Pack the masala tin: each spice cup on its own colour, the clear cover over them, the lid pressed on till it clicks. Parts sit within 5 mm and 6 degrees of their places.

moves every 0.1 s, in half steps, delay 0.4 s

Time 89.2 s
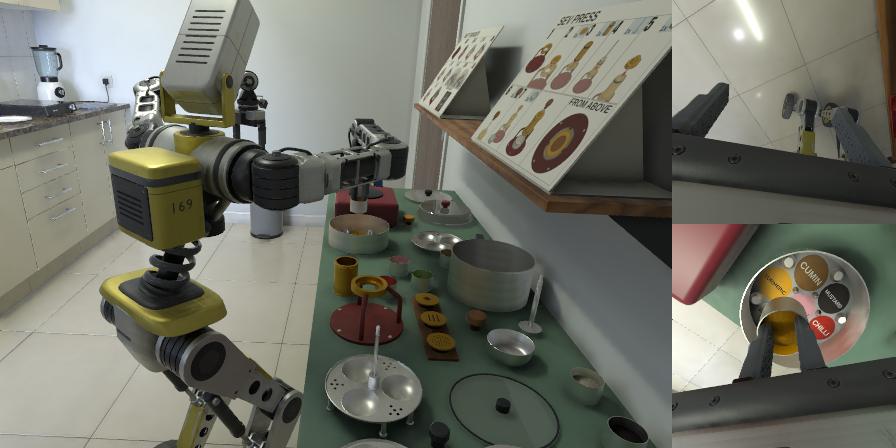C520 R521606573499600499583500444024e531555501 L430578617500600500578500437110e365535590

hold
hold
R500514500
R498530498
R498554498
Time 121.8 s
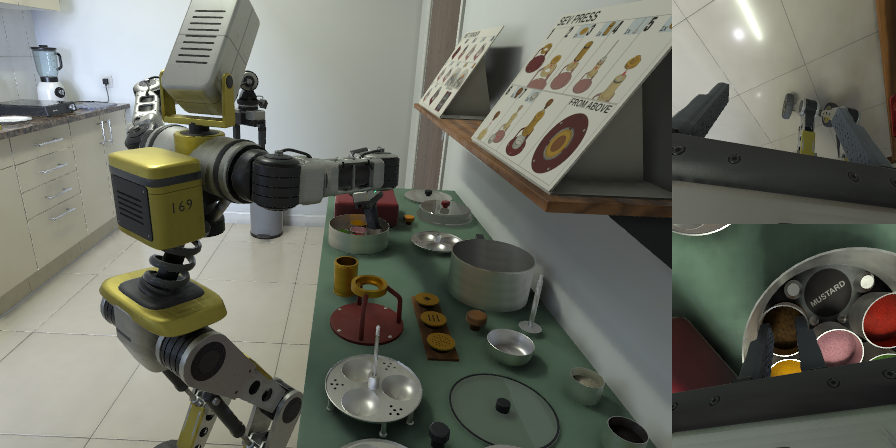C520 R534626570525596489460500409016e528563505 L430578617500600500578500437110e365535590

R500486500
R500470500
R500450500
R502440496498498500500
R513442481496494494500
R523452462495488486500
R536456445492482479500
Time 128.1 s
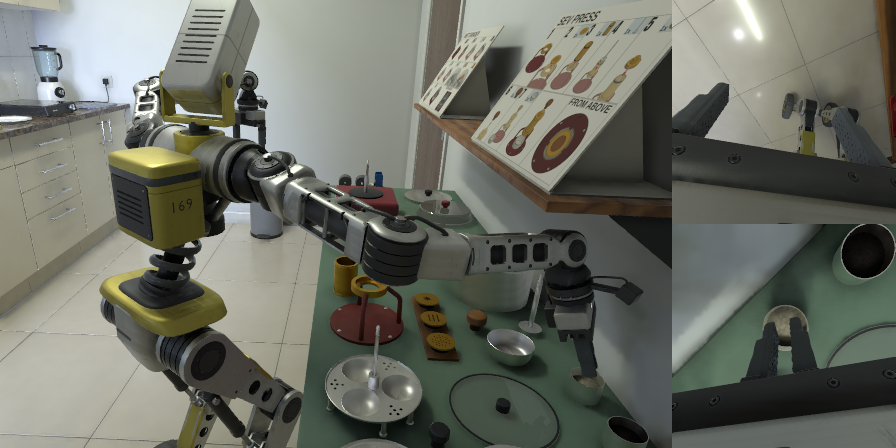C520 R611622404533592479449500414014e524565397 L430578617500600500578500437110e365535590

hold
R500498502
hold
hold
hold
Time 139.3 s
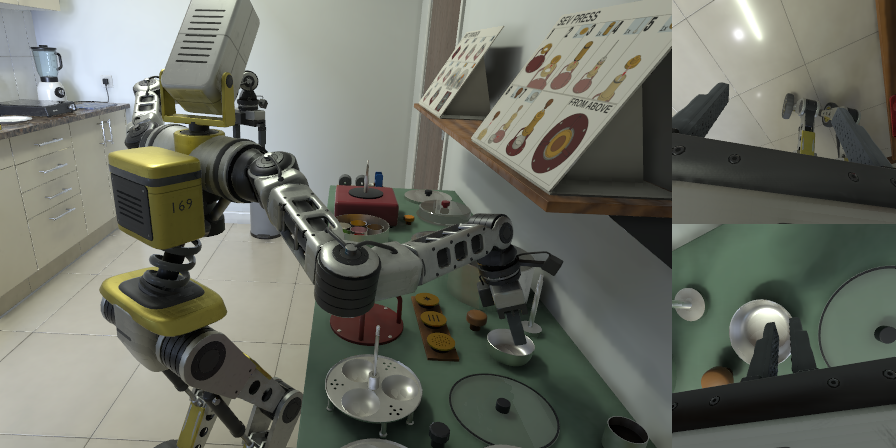C520 R589619419537592493480500402013e507572387 L430578617500600500578500437110e365535590

R551500404500520498500e535488517
R549496410498516498500e544488523
R546494418498514500500
R535494439500510500500
R525492464500506498500
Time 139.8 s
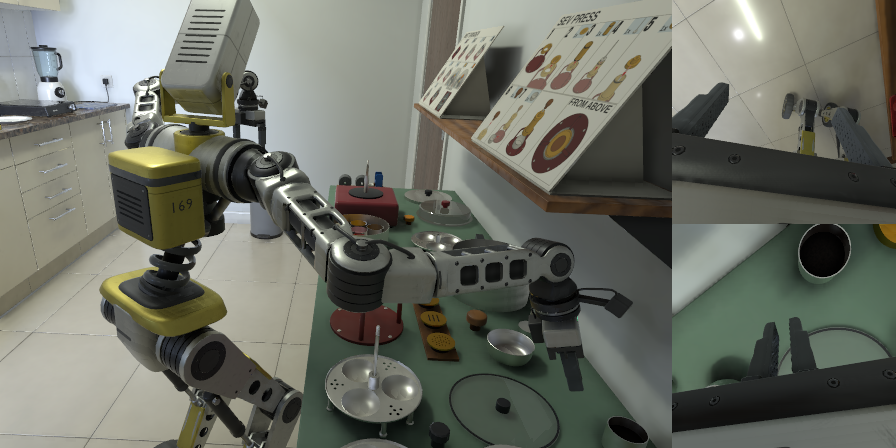C520 R602621393535592485461501408013e511571389 L430578617500600500578500437110e365535590

R513496483
hold
hold
hold
hold
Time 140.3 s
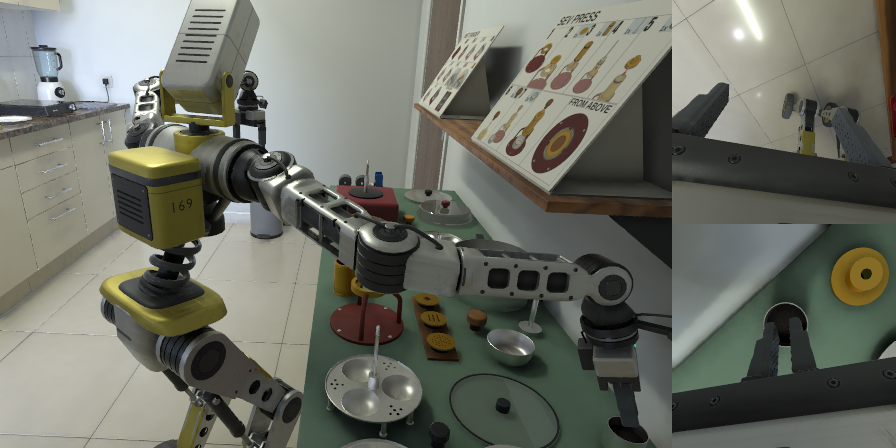C520 R611619376534592482452501412013e521567395 L430578617500600500578500437110e365535590

hold
hold
R498500502
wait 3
R504514500
R504528500
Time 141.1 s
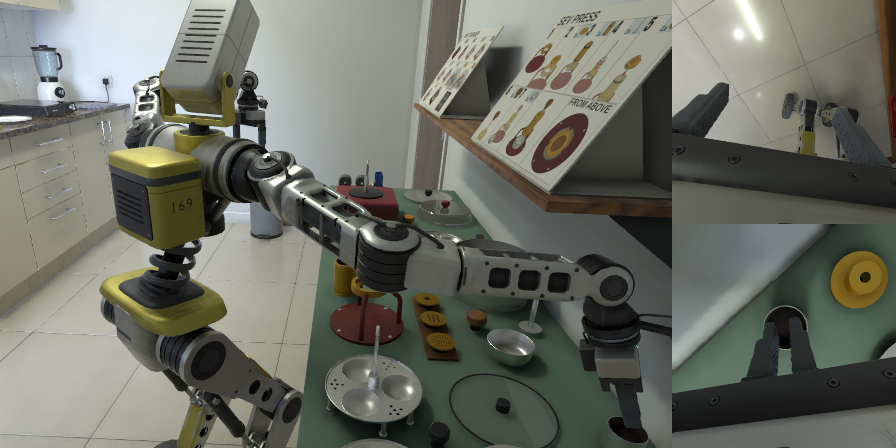C520 R611620376534592482452500412013e521567395 L430578617500600500578500437110e365535590

R504534500
R500530500
R500518500
R500506500498500500515
hold
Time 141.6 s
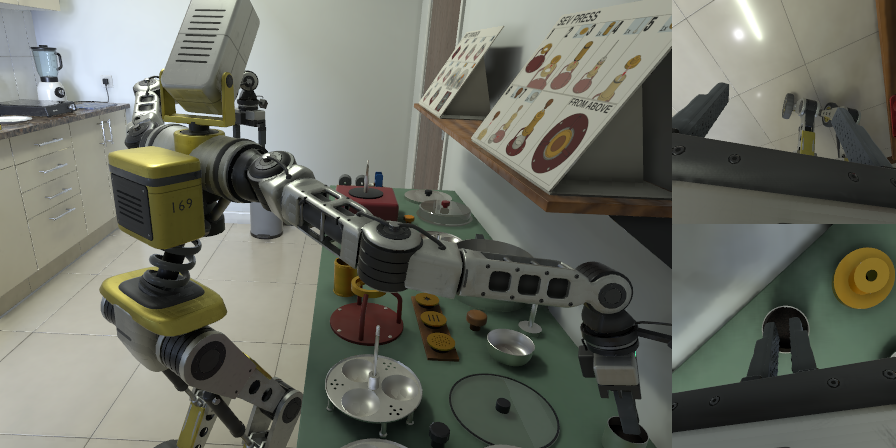C520 R612622376534592482452500412013e522567396 L430578617500600500578500437110e365535590

R498498502500500500500
hold
hold
hold
hold
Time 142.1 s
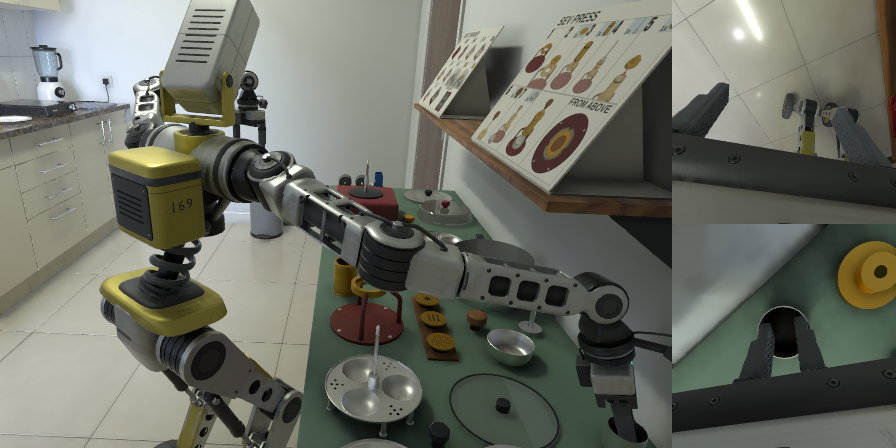C520 R612627376534592481452500412024e522567396 L430578617500600500578500437110e365535590

hold
R500486500
R498470500e496506496
R480460504500498500500e477510482
R460458507
R433458513500496500500
R413462523500494500500e414520454
R402470534500492500500e407522459
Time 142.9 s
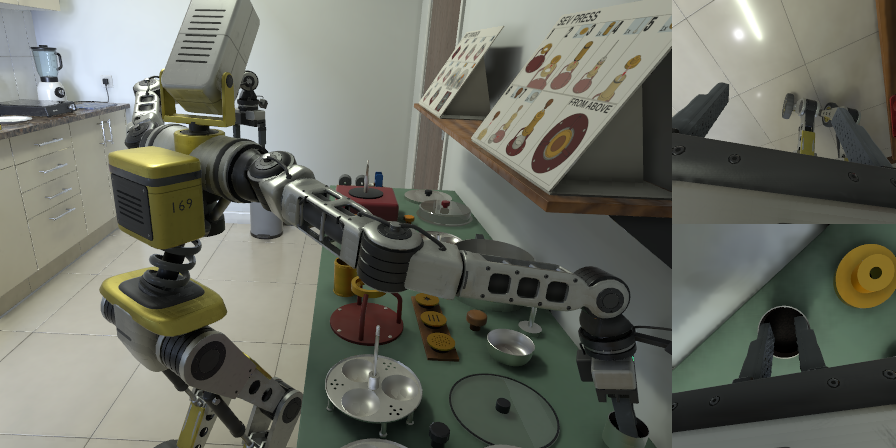C520 R612625376534592481452500412024e521568395 L430578617500600500578500437110e365535590

R405480547500492500500e417520470
R413486563500492502500e430514479
R424490578502492502500e445510486
R439496591502492502500e465508493
R451500600502492502500e488504499
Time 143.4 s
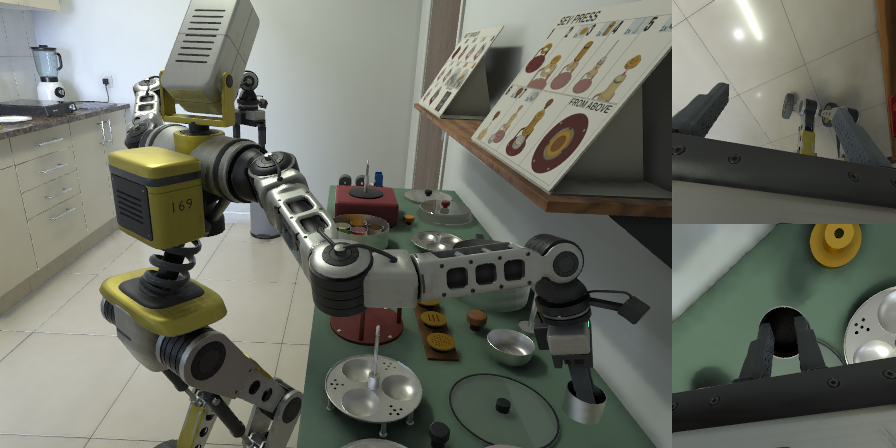C520 R593613381535592483456500410024e502572385 L430578617500600500578500437110e365535590

R464502607502490502500e508502503
R474502610502490502500e527498506
R480502612500490502500e543494509
R484500612500490500500e555494516
R486500611502490500500
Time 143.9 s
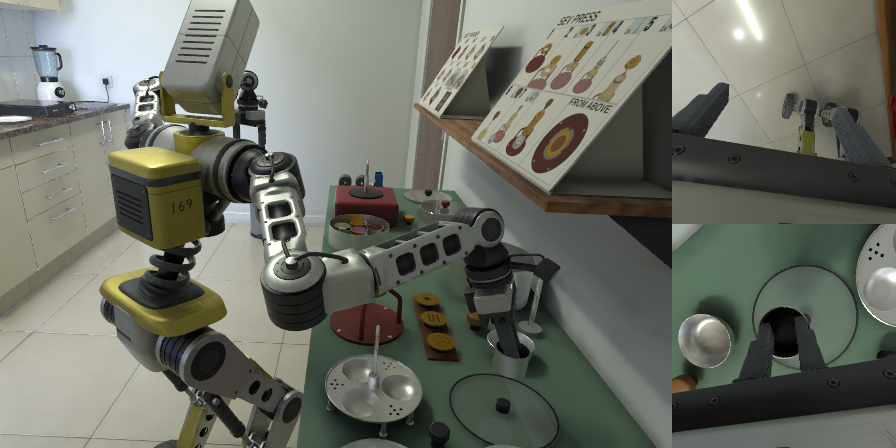C520 R574610402536592485462500407024e490574382 L430578617500600500578500437110e365535590

R486500611502490502500
R484500610500488502500
R482496610500488500500e579476540
R480494608502490500500e578476544
R476494606502490500500e578468554
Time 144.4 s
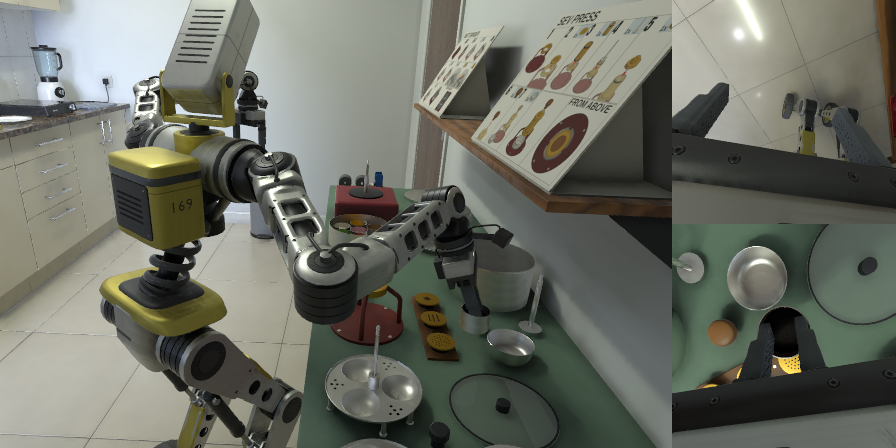C520 R569610431538592488471500404024e501573385 L430578617500600500578500437110e365535590

R472494606500490500500e581460566
R470492607500488500500
R468490605500488502500
R466490605502490502500
R466492605502490500500
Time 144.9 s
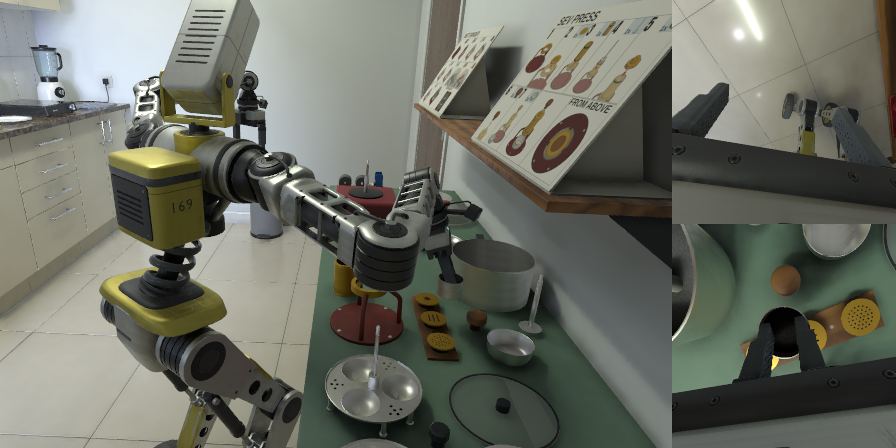C520 R564610461538592492480500402024e523565396 L430578617500600500578500437110e365535590

R466492605500490500500e548454607
R466492605500490500500e538454609
R466492605502490500500e526462610
R466494605502490500500e517472613
R468494605500492500500e509476612
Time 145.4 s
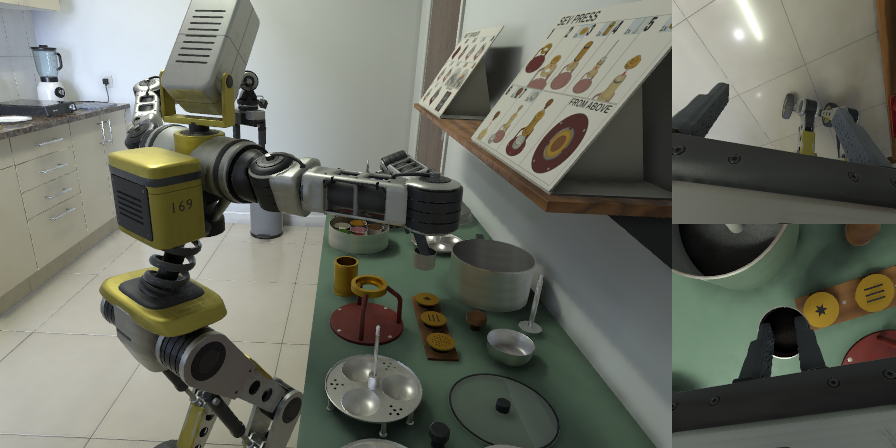C520 R555607489539592496490500401024e541553420 L430578617500600500578500437110e365535590

R468496605500492500500e499482612
R468498605500492500500e490488609
R468502605502492500500e484494604
R468502605502492500500e477496598
R467504599500492500500
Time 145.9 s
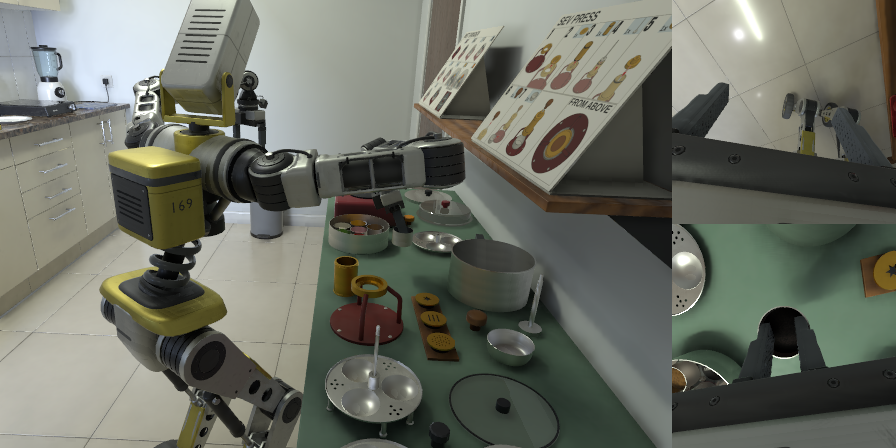C520 R546606517539592499498500400024e548544450 L430578617500600500578500437110e365535590

R471504588500494500500
R479502566502496500500
R487502541
R495502518
R498500506
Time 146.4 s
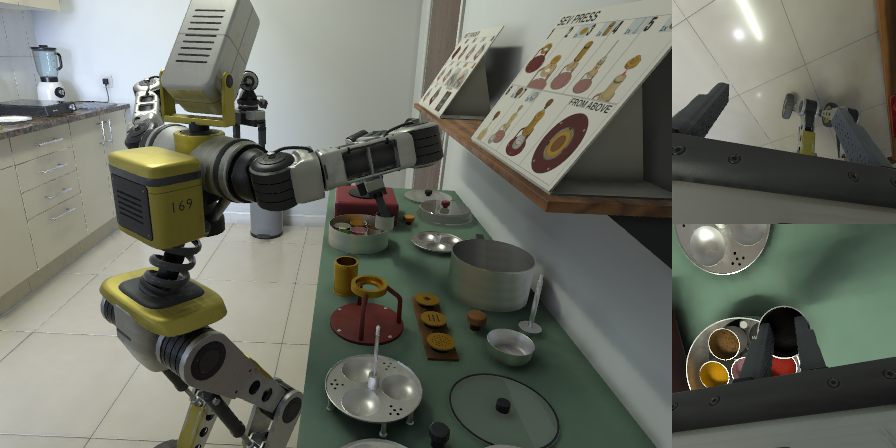C520 R537606545539592501505499400024e543542479 L430578617500600500578500437110e365535590

hold
hold
hold
hold
R502498498
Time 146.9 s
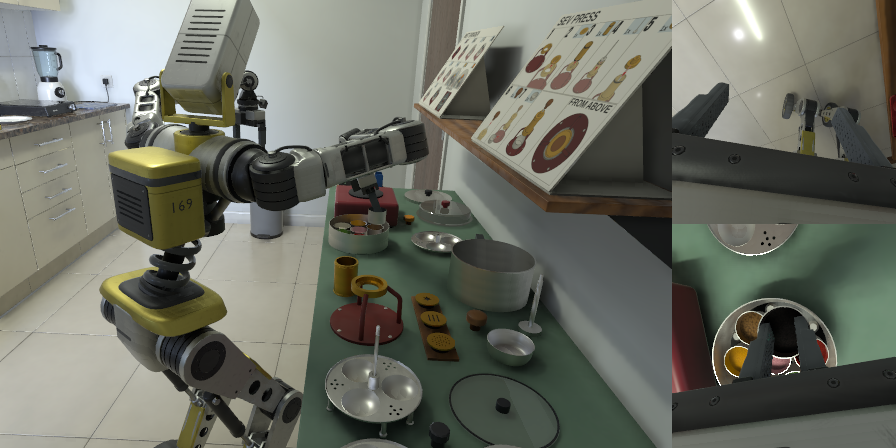C520 R534607555539592503507500400024e539543488 L430578617500600500578500437110e365535590

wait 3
R498514500
R496530500
R496554502
R498568502
R500562500
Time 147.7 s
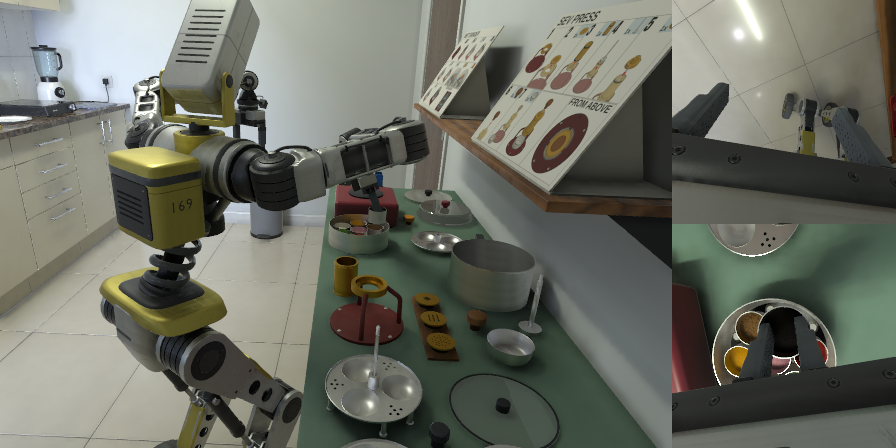C520 R534607555539592503507500400024e539543488 L430578617500600500578500437110e365535590

R500546500
R500532500
R500524500
R500512500
hold
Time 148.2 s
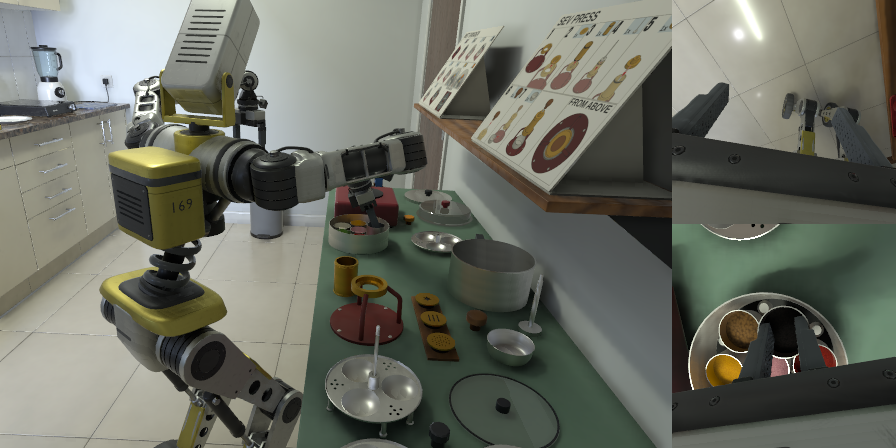C520 R534620555539592503507500400024e539550490 L430578617500600500578500437110e365535590

hold
R500500500500498500490
hold
hold
hold
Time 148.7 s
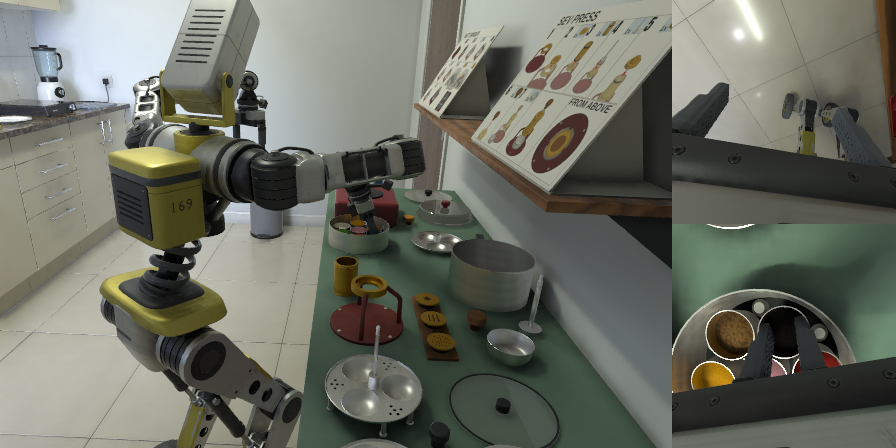C520 R534625555539592503507500400024e539552490 L430578617500600500578500437110e365535590

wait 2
R500486500
R500470500
R500454500
R500446496
R503454488500502500500
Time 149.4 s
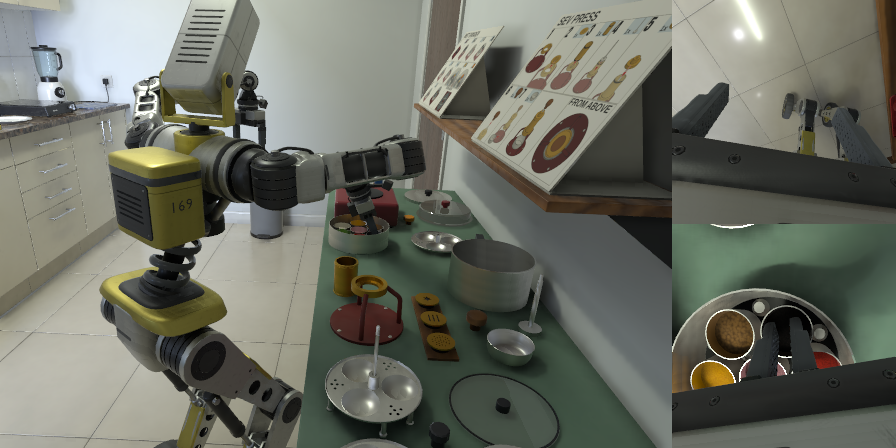C520 R534625555539592503508500400014e539552490 L430578617500600500578500437110e365535590

R508468473
R516480449500502502500
R524486424500504502526
R529492406498504502500
R530496399498504502500e525490404
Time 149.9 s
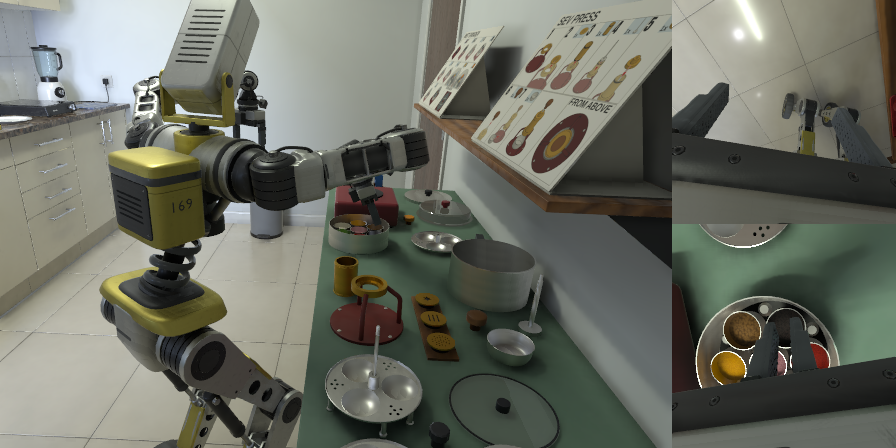C520 R534614554539592503507500400014e540547488 L430578617500600500578500437110e365535590

R530500397498506502500
R530500397500506502500
R530502397500506504500
R530506397498506504500
R530508397498506502500
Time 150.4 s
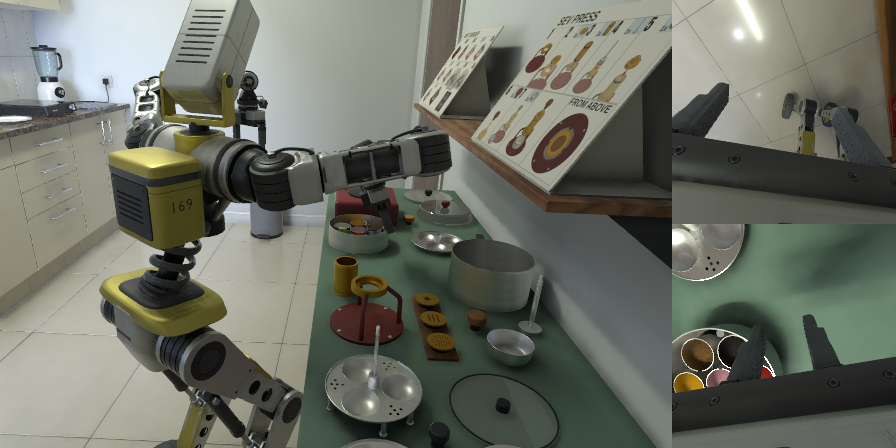C520 R541611531537593502504500400040e546544468 L430578617500600500578500437110e365535590

R530508397498506502500
R530508397500506502500
R528510396500506504500
R528510396498508504500
R528510396498508502500
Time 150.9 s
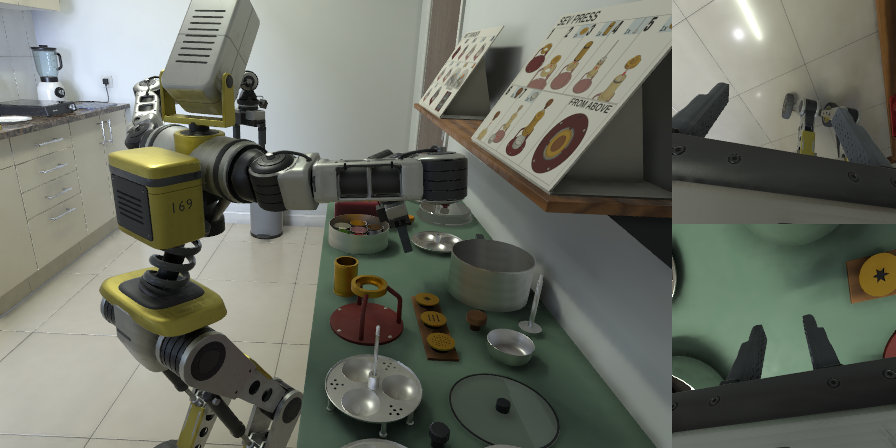C520 R549612503535594500498500400040e547548437 L430578617500600500578500437110e365535590

R526508396498508502500
R524508396500506502500e420544418
R524508396500506502500e416544430
R522510396500508504500e417540442
R522508396500508504500
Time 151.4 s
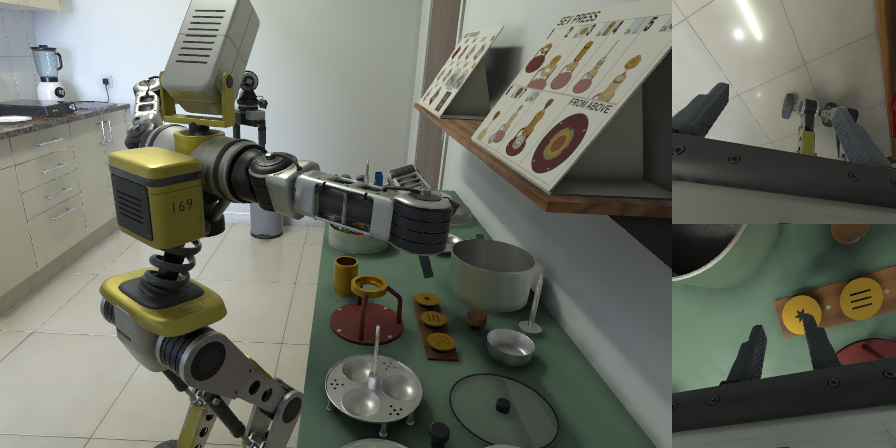C520 R557614475532595498492500400040e534558407 L430578617500600500578500437110e365535590

R522508394498506502500
R522508394498506502500e429520469
R522508396500506502500
R522508396500506502500
R520508394498506502500e453506486
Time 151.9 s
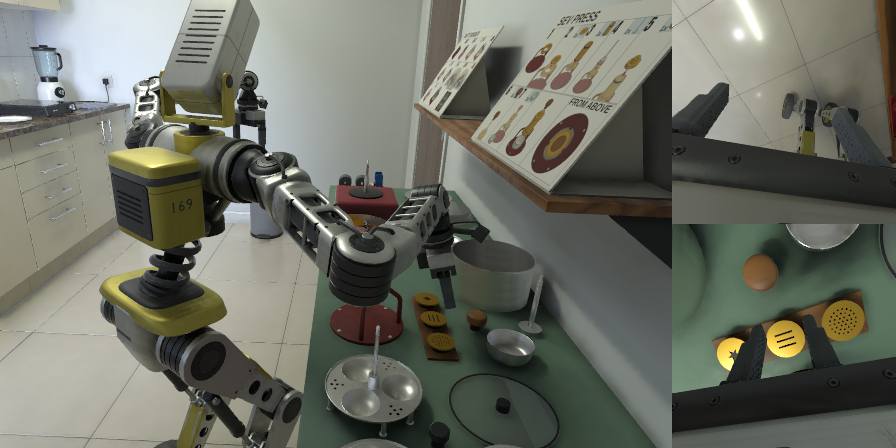C520 R563617447529596496486501401040e512569389 L430578617500600500578500437110e365535590

R520508394500504502500e457510489
R520508396500504502500e467506492
R519508402500504502500e475500494
R517506410498504500500e486500497
R511504433
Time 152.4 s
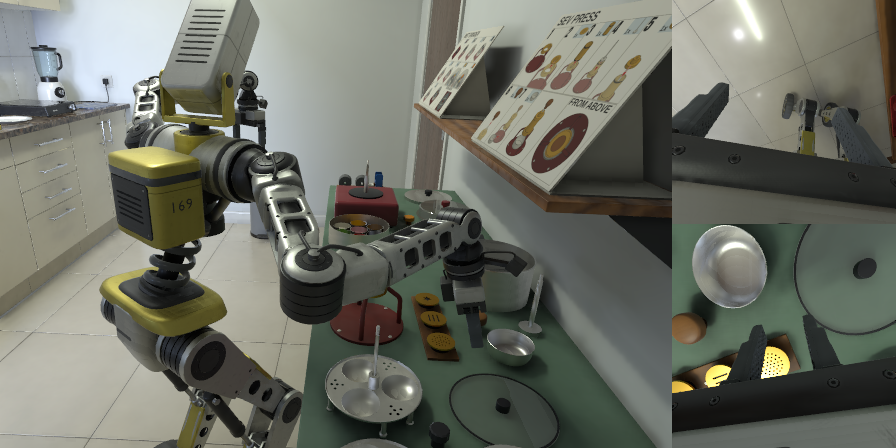C520 R568618422527596495481500402040e495572382 L430578617500600500578500437110e365535590

R507502459500502500500
R505502482
hold
hold
hold
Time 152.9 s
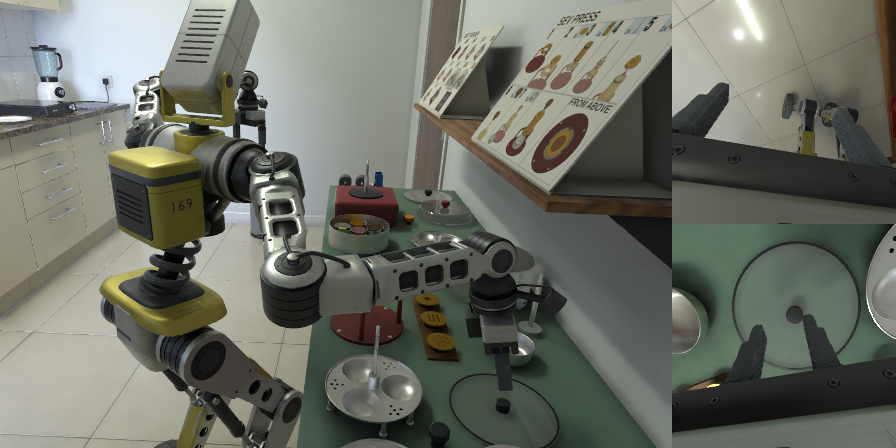C520 R572620397525597494478500402040e489573381 L430578617500600500578500437110e365535590

hold
hold
R498500502
hold
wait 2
R502510498
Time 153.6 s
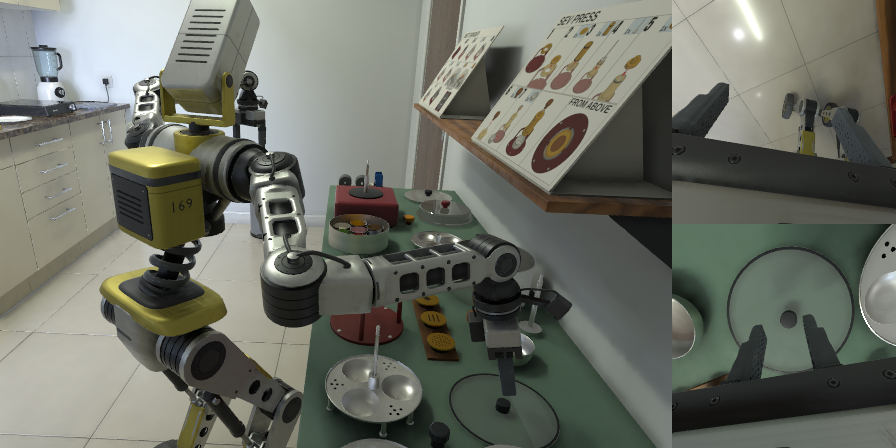C520 R573621395525597494478500403040e489573381 L430578617500600500578500437110e365535590

R502522496
R502538496e498512502
R500550496e500518504
R500542498
R500528500
hold
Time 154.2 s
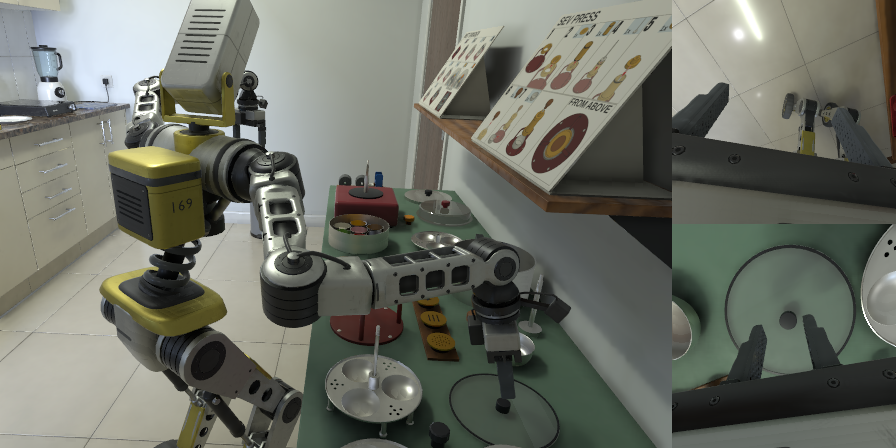C520 R573623395525597494478500402040e489573381 L430578617500600500578500437110e365535590

R500504500
hold
R500500500500500500477
hold
hold
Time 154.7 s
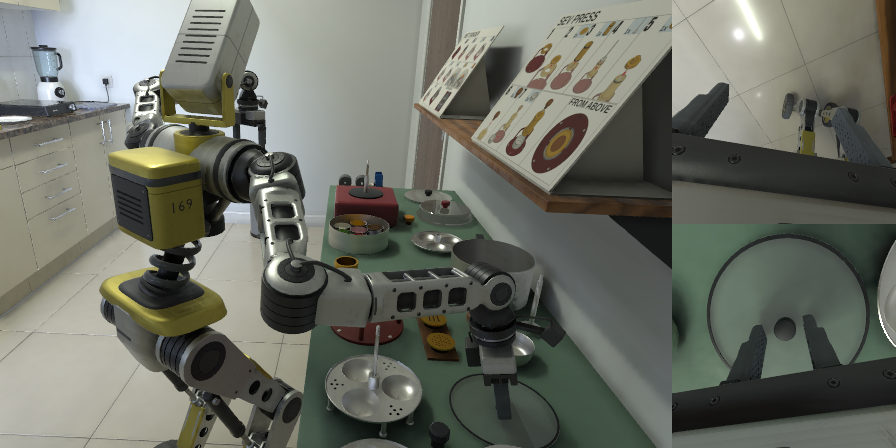C520 R573632394525597494478500403040e489576382 L430578617500600500578500437110e365535590

hold
hold
R500500500500500500495
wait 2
R500488500
R498472500
R493452509500494500500e494490496
R488438523500490500500e494490496
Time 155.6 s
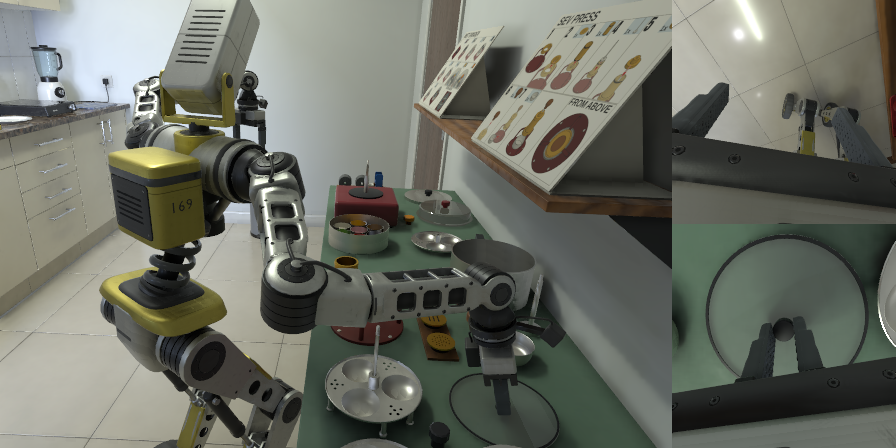C520 R573632394525597494478500403021e489576382 L430578617500600500578500437110e365535590

R479432544500484500500e496486496
R474434560500480500500e496486496
R474440574500478500500e506488500
R478446582500476500500e516490501
R479450588500474500500e526490504
